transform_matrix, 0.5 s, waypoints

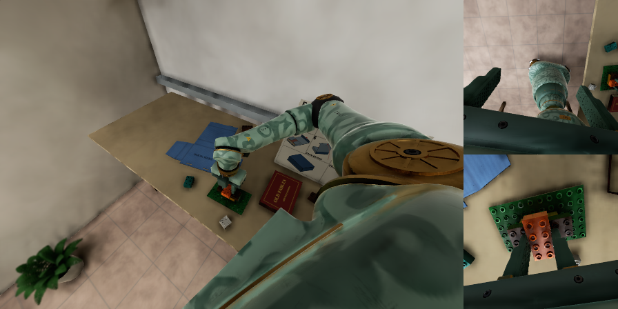R 359 -237 68, 0 0 -100, -94 -33 0, 30. L 469 204 439, 0 -1 -100, 0 -100 1, 110. Base. Head -41 49. Camera 132 -52 593, 50 -44 -75, -66 -75 0
right matrix: 0.329 -0.944 -0.004 0.359 -0.944 -0.329 0.001 -0.237 -0.002 0.003 -1.000 0.068; gripper: 0.030
left matrix: 1.000 0.000 0.000 0.469 0.000 -1.000 -0.006 0.204 0.000 0.006 -1.000 0.439; gripper: 0.110
base: 0.000 0.000 0.000
head: -0.720 0.849

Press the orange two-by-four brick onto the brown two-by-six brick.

right matrix: 0.329 -0.944 -0.003 0.359 -0.944 -0.329 -0.001 -0.237 0.000 0.003 -1.000 0.054; gripper: 0.000
left matrix: 1.000 0.001 0.000 0.469 0.001 -1.000 -0.001 0.204 0.000 0.001 -1.000 0.438
base: 0.000 0.000 0.001
head: -0.713 0.850
